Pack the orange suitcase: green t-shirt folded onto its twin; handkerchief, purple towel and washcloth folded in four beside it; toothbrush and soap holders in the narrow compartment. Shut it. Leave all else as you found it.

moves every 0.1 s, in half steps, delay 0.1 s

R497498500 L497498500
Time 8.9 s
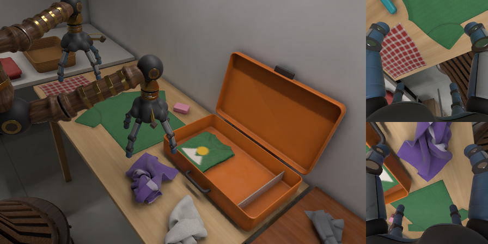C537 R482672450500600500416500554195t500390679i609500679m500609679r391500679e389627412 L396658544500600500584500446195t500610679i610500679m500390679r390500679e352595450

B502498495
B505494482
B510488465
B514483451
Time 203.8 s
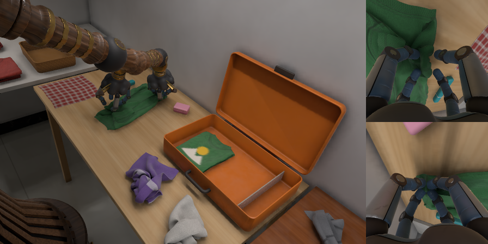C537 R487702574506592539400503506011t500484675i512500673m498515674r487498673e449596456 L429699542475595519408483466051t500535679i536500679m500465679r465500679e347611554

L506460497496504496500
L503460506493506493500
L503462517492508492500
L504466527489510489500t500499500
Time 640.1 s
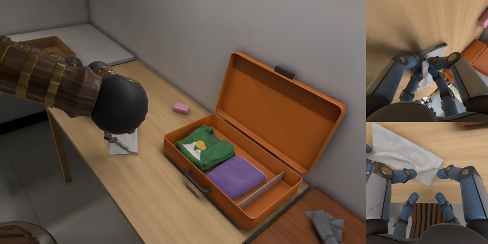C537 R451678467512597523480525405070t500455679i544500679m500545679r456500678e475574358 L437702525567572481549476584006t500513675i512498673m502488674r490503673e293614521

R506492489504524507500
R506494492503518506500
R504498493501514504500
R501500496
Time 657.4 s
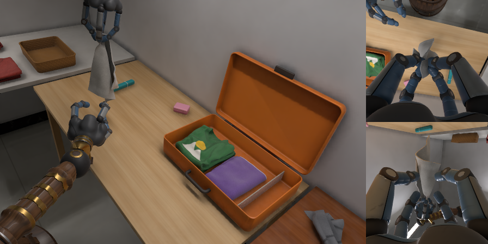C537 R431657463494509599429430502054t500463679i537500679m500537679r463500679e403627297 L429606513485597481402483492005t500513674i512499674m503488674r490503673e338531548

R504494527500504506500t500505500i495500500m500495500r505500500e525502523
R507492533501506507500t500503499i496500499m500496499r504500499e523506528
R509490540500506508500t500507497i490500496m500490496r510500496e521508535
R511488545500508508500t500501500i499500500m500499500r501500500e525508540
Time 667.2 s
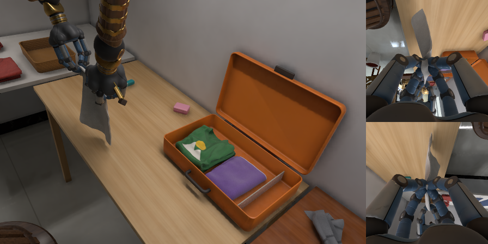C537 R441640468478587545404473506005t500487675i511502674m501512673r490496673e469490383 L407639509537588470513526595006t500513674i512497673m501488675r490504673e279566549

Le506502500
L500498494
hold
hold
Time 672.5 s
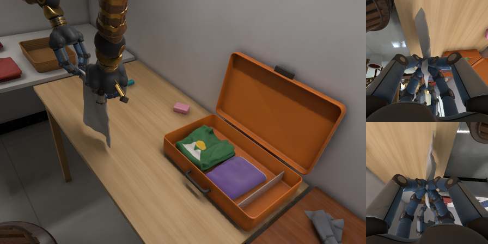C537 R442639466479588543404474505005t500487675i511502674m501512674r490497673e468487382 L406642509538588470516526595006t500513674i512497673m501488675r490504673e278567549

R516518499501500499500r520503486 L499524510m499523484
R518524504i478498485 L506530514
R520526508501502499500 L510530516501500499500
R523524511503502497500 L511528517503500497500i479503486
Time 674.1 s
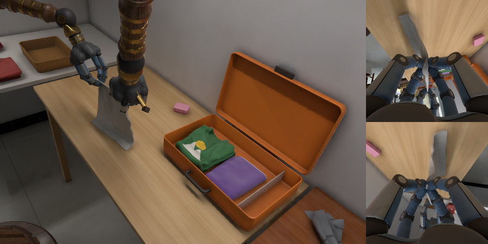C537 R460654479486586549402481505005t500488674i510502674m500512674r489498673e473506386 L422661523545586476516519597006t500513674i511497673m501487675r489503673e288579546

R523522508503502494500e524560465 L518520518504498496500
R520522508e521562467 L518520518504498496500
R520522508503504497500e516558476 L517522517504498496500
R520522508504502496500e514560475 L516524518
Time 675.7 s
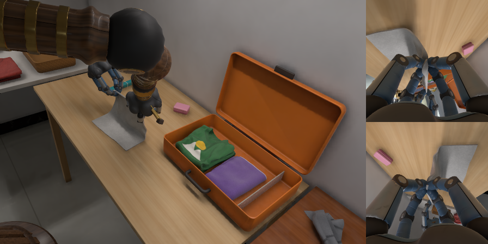C537 R473672490494583555401488507005t500488674i510502674m500512674r489498673e481548369 L436680535552584482515512598006t500513674i511497673m501487675r489503673e300588541

L496498501
hold
L496498501501498499500
R497502492500500497500 L493498499
R493504490 L490498496503498497500
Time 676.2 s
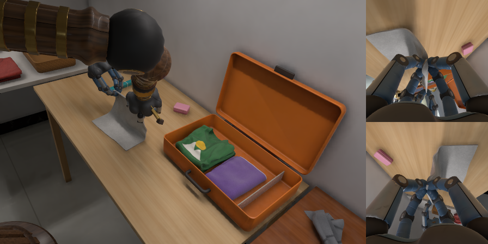C537 R473672490494583555401488507005t500488674i510502674m500512674r489498673e481548369 L436680535552584483514512598006t500513674i511497673m501487675r489503673e300589541

R489508489501500496500 L486500494506496497500
R486512489503500494500 L483502492506496497500
R482516487504498493500 L479504487504496496500
R480516486506498492500 L477506486506494494500
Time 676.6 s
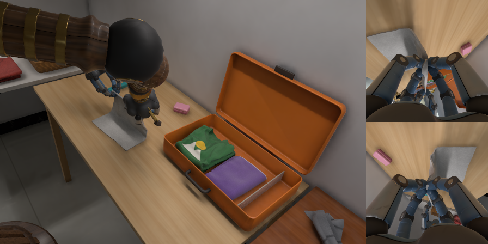C537 R471674489496583556401491507005t500488674i510502674m500512674r489498673e481552366 L434680534554583486512509599006t500513674i511497673m501487675r489503673e296590540

R479520484506500492500 L477508483507492496500
R479522484506500492500 L476508482507492496500
R480524483506498492500 L477510480507494493500
R482524484507498490500 L479512482507494493500
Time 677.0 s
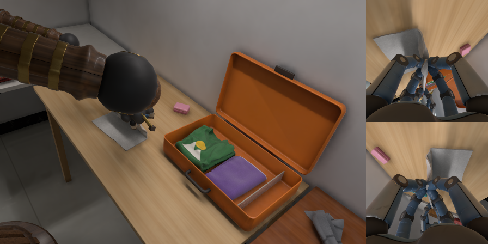C537 R467678486501581558400497505004t500488674i510502674m500512674r489498673e479564358 L429683530557582493507504600006t500513674i511497673m501487675r489503673e288595537

R482524484507500490500 L479514482508492494500
R483524483506500492500 L480514480508494494500
R486524483506500492500 L482514479508494494500
R484524484506500492500 L482518479508494494500
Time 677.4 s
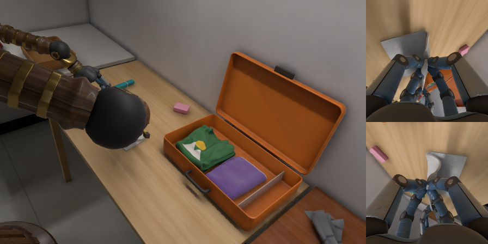C537 R463684483505578562400504504004t500488674i511502674m500512674r489498673e475577350 L425686527562579500503497600006t500513674i511497673m501487675r490503673e281603530

R486526483504500493500 L482520482508494494500
R486526483504500493500 L482520482510492496500
R487526484504500490500 L483522480510492496500
R487526484504500490500 L484524482508494494500
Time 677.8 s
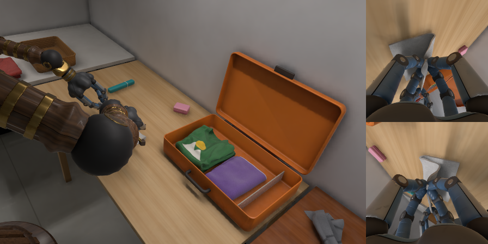C537 R460689480510576564401509504004t500488674i510502674m500512674r489498673e469587344 L421690523564576509498491600006t500513674i511497673m501487675r490503673e274612520

R487528484506502492500 L486524483508496494500
R487528487504502493500 L486524483507496496500
R489526489504502493500 L486522483507496496500
R492524489506502494500 L487522487507496496500
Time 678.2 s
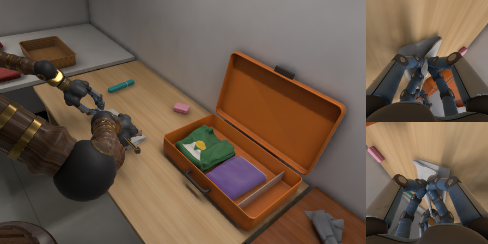C537 R458696478515573567401515505004t500488674i511502674m500512674r489497673e462598339 L418696519567573516493485599006t500513674i511497673m501487675r490503673e270620509

R492520489504502496500 L489520489506498497500
R492516492504502496500 L490516490504498499500
R494512494 L493514493
R497510494500500497500 L493510496501500499500
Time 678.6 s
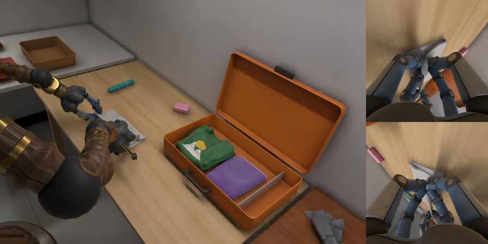C537 R456701476518570569402519506004t500488674i511502674m500512674r489497673e456605335 L416700517568571520491481598006t500513674i511497673m501487675r490503673e267624502

L496504496501500499500
L499500499
hold
hold
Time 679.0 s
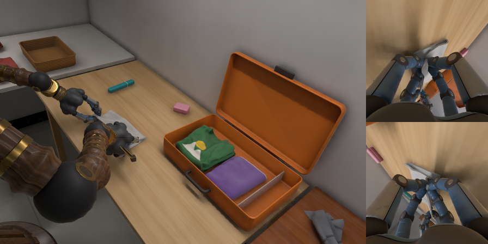C537 R456702476519570569402520506004t500488674i511502674m500512674r489497673e455607334 L416702517568570521491480598006t500513674i511497673m501488675r490503673e267625501

R496498496 L496498496
R493498493 L493498493
R493498490 L492498492
R492498489 L489498492
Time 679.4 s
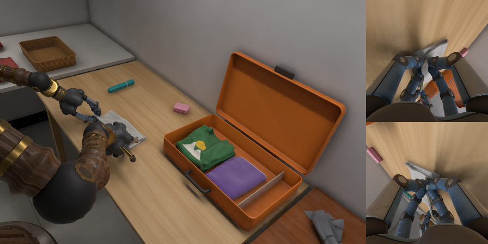C537 R455702475519570569402520506004t500488674i511502674m500512674r489497673e454607334 L415702516568570521491480598006t500513674i511497673m501488675r490503673e266625501

R492498492t500506495i487498491m500488491r511503492 L490498493t500493495i488503492m499514490r512497492
R494496494t500493501i505498500m500504500r494502501 L494496494t500506501i505503501m499497499r495497501
R497494494t500484504i517498504m500517504r482503505 L496494496t500515504i517503505m499484503r482497505
R497492494t500483505i520498505m499519506r480503506 L494494494t500516504i520503506m499483504r480497505
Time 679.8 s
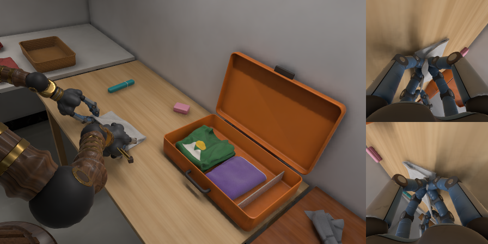C537 R454702473519570569402520506007t500486674i512502674m501513673r488497673e454607332 L414702515568570521491480598009t500515675i512497673m501486675r488503674e265625500

R496492493i516499505m499516505r484502505 L493492493t500512503m500485504r483498505
R494494489t500496501i507500502m500506502r494500502 L489492494t500504501i506500502m500494502r494499502
R491494483i501500501 L483494492
R487492476t500498500i502500500m500501500r498500500 L476492487t500501500i502500500m500498500r499500500
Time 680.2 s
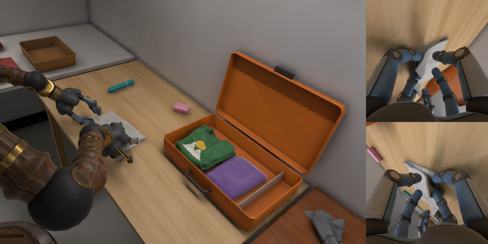C537 R453701472519570569402520506042t500469679i530500679m500531679r469500679e454607330 L412700514568570521491480598042t500531679i530500679m500469679r469500679e263624500

R486484469 L470484484
R486474469t500498500i503500500m500502500 L469476483t500502500i503500500m500498500r497500500e476476518
R489466472t500497500i503500500m500503500r497500500 L473466487t500503500i503500500m500497500r496500500e479472527
R493462479500502500500 L480462492r497500500
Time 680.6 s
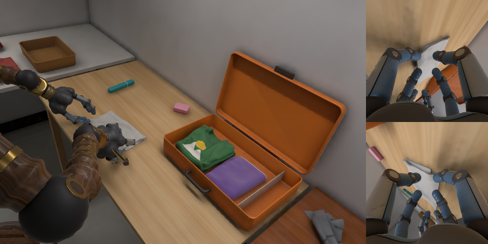C537 R450697466519570569402520507044t500468679i532500679m500532679r468500679e453605324 L406697511568570521490480598045t500532679i532500679m500468679r468500679e257621501

R497470483500506503500t500493500i507500500m500508500r493500500 L492468497500500503500t500507500i507500500m500493500r493500500
R499482487500508506500t500488500i512500500m500512500r488500500 L503478497497500506500t500512500i512500500m500488500r488500500
R503484486499514507500t500484500i516500500m500516500r484500500 L508480500496500510500t500516500i516500500m500484500r484500500
R504480482499518510500t500488500i513500500m500513500r487500500 L513476499494502511500t500513500i513500500m500487500r487500500
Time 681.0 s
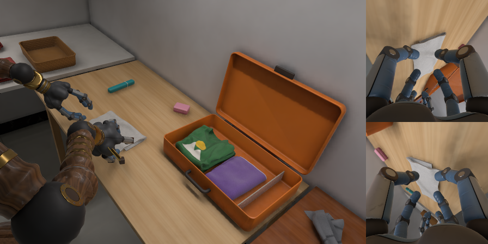C537 R450691462520570568402518510060t500460679i539500679m500539679r461500679e454603319 L404690510567571521491481598059t500540679i539500679m500461679r461500679e256617505

R504474476499524513500 L517472497494502514500t500507500
R507470473499528513500 L520470497494500517500i504500500
R507470473497530514500 L521470496493500518500
R507470473496532516500 L524472496493502518500
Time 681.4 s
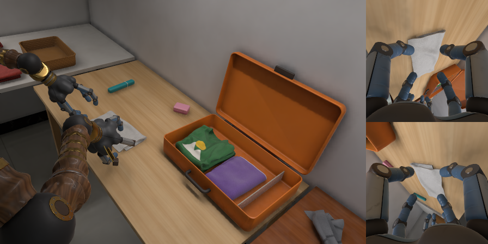C537 R451686457525573563404509528084t500448679i552500679m500552679r448500679e450605314 L407685510559579517493484598084t500552679i551500679m500449679r448500679e264614514

R507470473496534516500e473522487 L530476496492502520500e569494530
R510472473496534516500e470524490 L531482494492500520500e574496525
R511476475496532516500 L531490494492500520500e578494524
R511476477497532517500 L533494496494500520500
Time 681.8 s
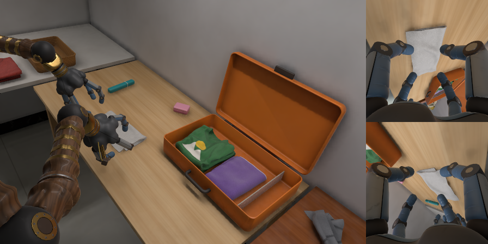C537 R453679450531579554414499551084t500448679i552500679m500552679r448500679e444609310 L413680508546588511496490599084t500552679i552500679m500448679r448500679e279612521

R510478479500534514500 L535498493494500520500
R511480480501536513500 L537500491496500521500
R513482479503534511500 L538502490496500521500
R513480479504534510500 L541506490497500520500
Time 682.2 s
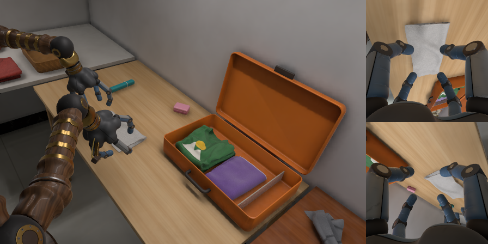C537 R456675445534583545431489571084t500448679i552500679m500552679r448500679e438614309 L421681507531595507497494600084t500552679i552500679m500448679r448500679e297610525

R511482480506536511500 L544510490497500520500
R513484482504536513500 L545512489496500518500
R513486484503532511500e465530516 L544514490496500518500
R510488487503530508500 L541516490496498518500
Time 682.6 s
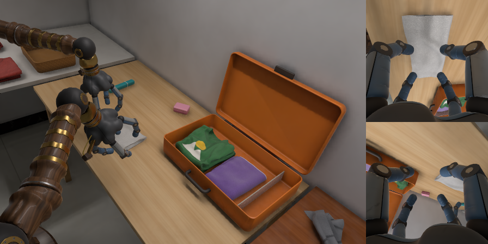C537 R460671441537584539454481587084t500448679i552500679m500552679r448500679e430620309 L430683505516599503498497600084t500552679i552500679m500448679r448500679e318607525

R508490489504526507500 L538516490497498514500
R507492490503522506500 L531514491497500511500
R507494493501516504500 L524512493497500508500
R504496496501512504500 L518510496500500506500
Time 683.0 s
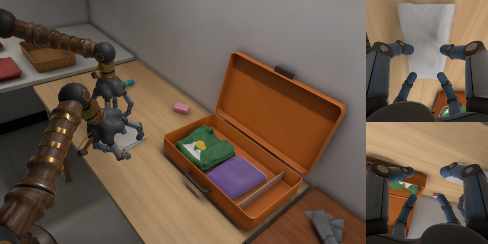C537 R462669438539586533474476593084t500448679i552500679m500552679r448500679e424625312 L439687503503600500498500600084t500552679i552500679m500448679r448500679e335603522

R500498497
R499498499500502500500 L500500500
hold
hold
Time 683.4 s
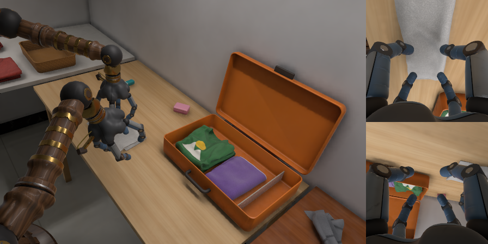C537 R463669437539587532480474594084t500448679i552500679m500552679r448500679e422626313 L441689502500600500498500600084t500552679i552500679m500448679r448500679e340603521

R497498500
hold
R497498500
L499498501
hold
R497498500 L497498500
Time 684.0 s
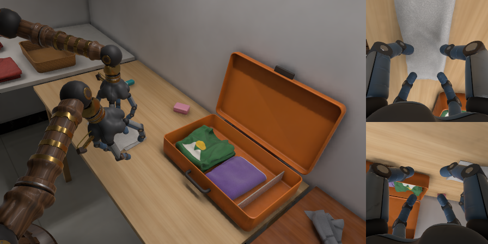C537 R463669437539586532480475595084t500448679i552500679m500552679r448500679e422626313 L441689502500600500498500600084t500552679i552500679m500448679r448500679e339603521

hold
hold
L499508501
L499518501
L500526500
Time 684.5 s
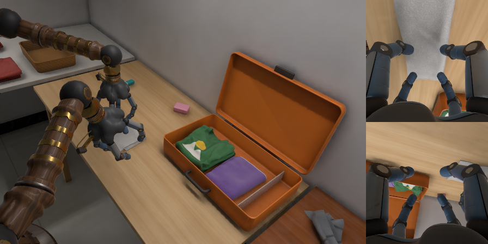C537 R463669437539586532479475595084t500448679i552500679m500552679r448500679e422626313 L441690502500600500498500600084t500552679i552500679m500448679r448500679e339603520

L500534500
L500536500
L501534501
L500528503
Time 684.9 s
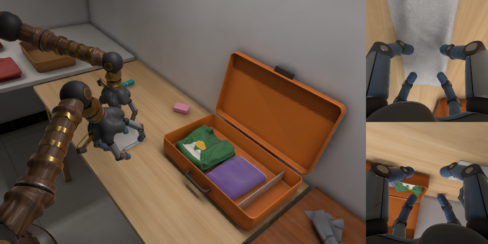C537 R463669437539587532479475595084t500448679i552500679m500552679r448500679e422626313 L442697503500600500498500600084t500552679i552500679m500448679r448500679e341605518

L499520501
L497510500
hold
hold
